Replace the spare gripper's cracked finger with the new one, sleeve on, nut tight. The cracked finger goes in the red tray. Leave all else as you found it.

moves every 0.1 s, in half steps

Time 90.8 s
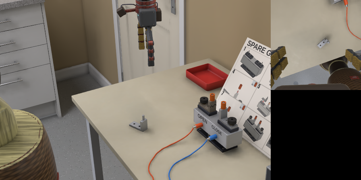C528 R505655592500600500511500401132e429533541

R497496497
B502504500
B507516500
R501498502 B514530501
B520542501
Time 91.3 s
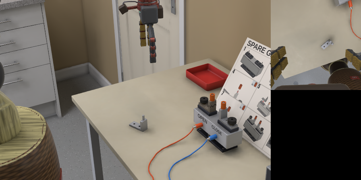C528 R508655600501600501511500401132e431533548

B523548501
B524549501
B521543501
B515532501
B508517500
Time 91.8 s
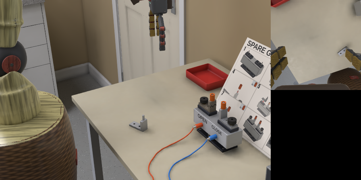C528 R516655624500600499511499401132e439533571

hold
hold
hold
hold
hold
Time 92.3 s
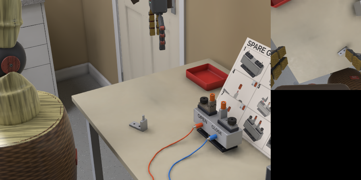C528 R516655624500600500511500401132e440533572

hold
hold
hold
hold
hold
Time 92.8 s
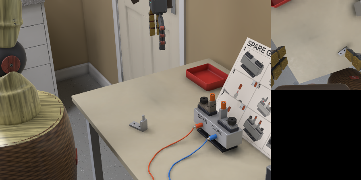C528 R516655623500600500511500401132e440533572

R513500475500496500460
R528502449500492500460
R541504422501488502460
R549504409500486500500
R554506404500486500460
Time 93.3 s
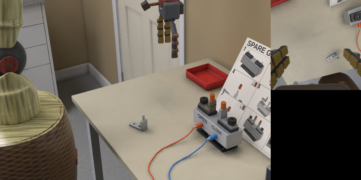C528 R524656610499600500519500402125e444533568

R553506406499484498460
R553508406499484498460
R554506406499484498460
R554506404497486499460
R554508404497486499460
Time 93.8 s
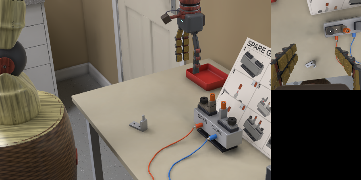C528 R540659583499600501534501406092e452536560

R553514406499484498460
R550520411499484498460
R542524426497488499460
R529522445497490499463
R514512471
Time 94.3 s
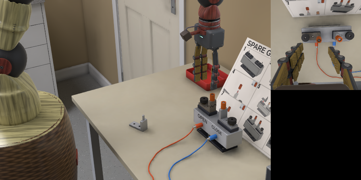C528 R551665565499600500544501410061e461541553

R503502489
hold
hold
hold
hold
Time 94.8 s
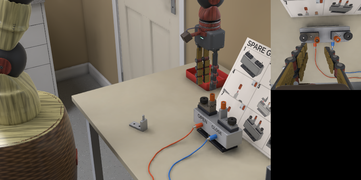C528 R551665564500600500544500410042e462542553

hold
hold
R497494497
R497492497
R497494497
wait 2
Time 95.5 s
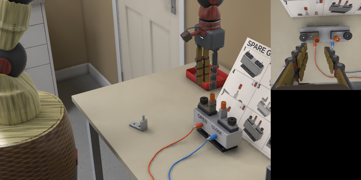C528 R551665564500600500544500410042e461541552

R511514501
R522532504
R521546502
R513548500
R501538497
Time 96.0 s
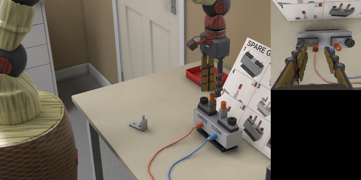C528 R555674565499600500544500410042e468547553

R497526499501500497500
R495512497
hold
hold
hold
R499498498500500500467
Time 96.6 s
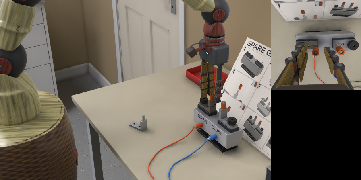C528 R555678565500600500544500410042e469548554

hold
R499496498
hold
hold
hold
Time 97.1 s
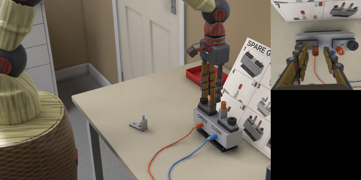C528 R555678565500600500544500410034e469548554

hold
hold
hold
hold
hold
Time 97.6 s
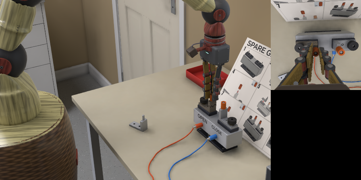C528 R555678565500600500544500410013e469548554

R497496499500500500495
R497494499
R497474499
R494454500500504500500
R475446514500522500500
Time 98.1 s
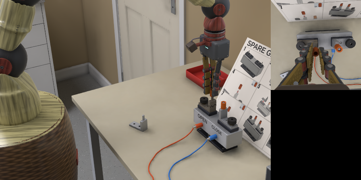C528 R555672565500600500542500409013e467546553

R452456534500540500500
R429482554500548500500
R417506563501550502500
R417530563501554502500
R425546557501556502500
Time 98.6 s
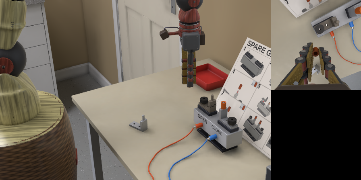C528 R536673580501600499498499400013e456539558

R442560541503558501500
R460568525502560499500
R478572511502558499500
R489578504502554499500
R496578501502552499500
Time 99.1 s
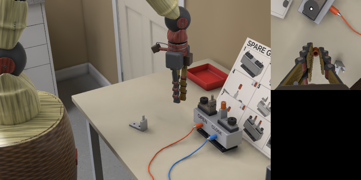C528 R529692585500600500449500414013e460545563

R497578499500550500500
R497574499500546500500
R497568499499542498500
R497552499501526497500
R497534497501510497500
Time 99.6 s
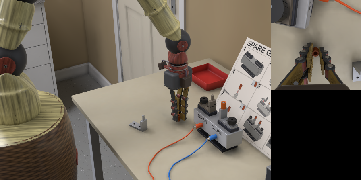C528 R529710586500600500424500435013e469555567

R497516497
R499502498500500500500
R499498498
hold
R499498498500500500521
hold
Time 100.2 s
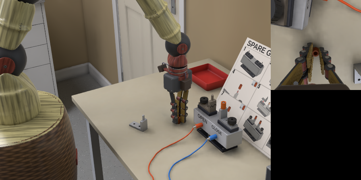C528 R529712586500600500423500436013e471557567

hold
hold
hold
hold
R497492499
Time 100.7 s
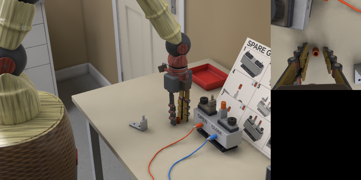C528 R529712586500600500423500436034e471557567

R497472499500502500500
R499446498500510500500
R499416498499532498500
R497398497500556500500
R501388496500570500500
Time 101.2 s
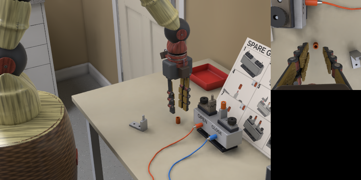C528 R529697586501600500412501453034e463548565

R508390493501576502500
R529402485501584502500
R554418473501590502500
R576450462499590503500
R587480456499586503500
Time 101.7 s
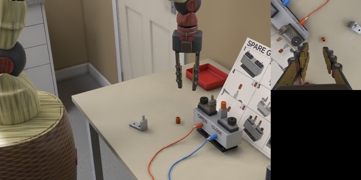C528 R539674581500600500404500526034e458541560

R570512463500586500500
R545532476499584498500
R517538486499566498500
R503534495499544498500
R497530499499520498500
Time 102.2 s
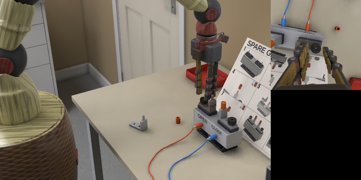C528 R550682575500600501438499578034e468548558

R497526499499506498500
R499514498
R497504497
hold
hold
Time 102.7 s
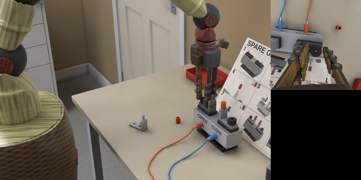C528 R550686575500600500440500580034e469550559

R497496499500500500481
hold
R499498498500498500500
hold
R497496499500496500500
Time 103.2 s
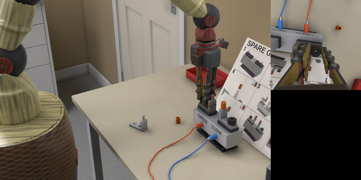C528 R550686576500600500440500580026e470550559

R497496497500496500500
R497496497500494500500
R497496497500484500500
R497496497500448500500
R497496497500410500500
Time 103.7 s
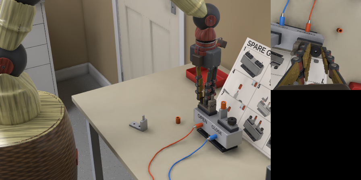C528 R550686576500600500432500573025e469550559

R497496497500390500500
R497496497502386499500
R499494496502384499500
R499494496500384500500
R499494498500384500500
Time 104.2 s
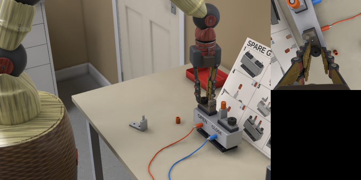C528 R550686575500600500403500474024e469550559

R499494498500386500500
R499494498502386499500
R499494498502386499500
R499494498502386499500
R499494498502386499500
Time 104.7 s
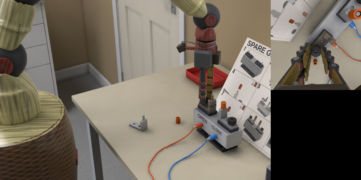C528 R550686575500600500472500404024e469550559

R499494498502384499500
R499492498502384499500
R497492499502386499500
R497492499502386499500
R497492499502386499500
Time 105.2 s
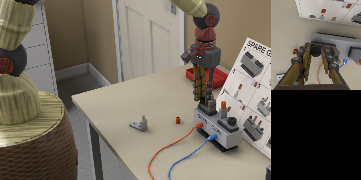C528 R550686575500600499568500427024e469550559

R497492499502386499500
R497492499503386501500
R497492499503386501500
R497492499503386501500
R497492499500384500500
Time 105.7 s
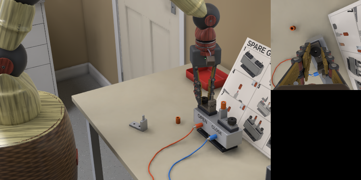C528 R550685575500600500598500520024e469550559

R497490499500384500500
R497490499500386500500
R497490499502386499500
R497490499502392499500
R497490497500430500500
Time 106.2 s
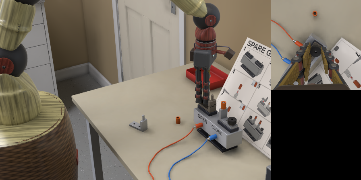C528 R550685575500600500543500590024e469550559

hold
hold
R497490497500500500500
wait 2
R497492497500502500510
R497494497
R497494497500506500500
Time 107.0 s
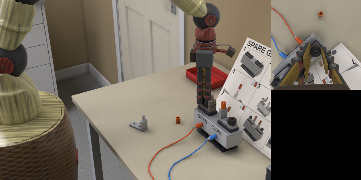C528 R550685575500600500523500597024e469550559

R497496497500516500500
R497498499500552500500
R497502499500592500500
R499500498500612500500
R499498498500614500500
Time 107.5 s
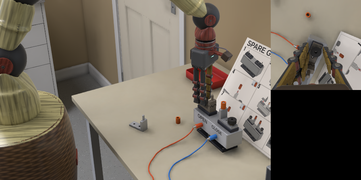C528 R550685575500600500571500570035e469550559

R497496499500614500500
R497496497500614500500
R497496497500616500500
R497498497500616500500
R497498499500614500500
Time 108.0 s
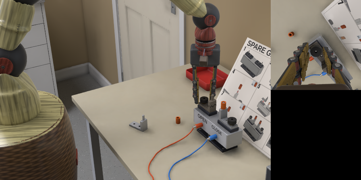C528 R550685575500600500599500485035e469550559

R499496498500614500500
R499496498500614500500
R497496499501616502500
R497498497501616502500
R499496496500614500500
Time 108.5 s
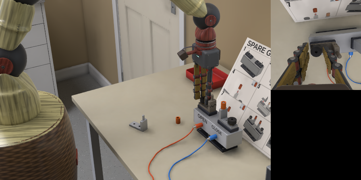C528 R550685575500600500528500404035e469551559

R499496498500614500500
R497496499500614500500
R497496499498616501500
R497496499498616501500
R497496499500614500500
